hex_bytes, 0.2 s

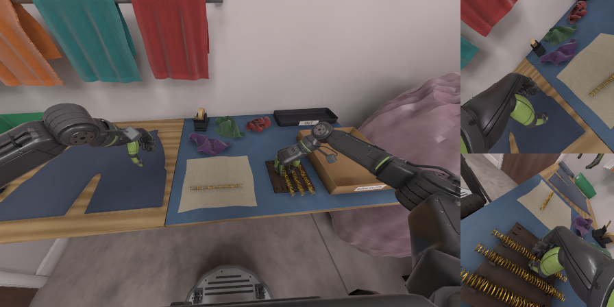R 233 541 405, 0 100 -1, -99 0 -13, 12, tips 15 27 125, 21 54 126, 4 54 125, -13 52 122, -28 50 109. L -281 375 350, 0 100 -1, -13 -1 -99, 52, tips 15 -13 124, 21 -80 125, 4 -80 125, -12 -81 122, -27 -83 109. Base. Head -3 46. Camera 1345, 0 72 69, 100 0 0

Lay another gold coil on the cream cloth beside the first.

8008037C4800800800FFF800800800800800800800800800800800800800800800800800800800800800751800800800800800800800800800800800800800800800800800800800800
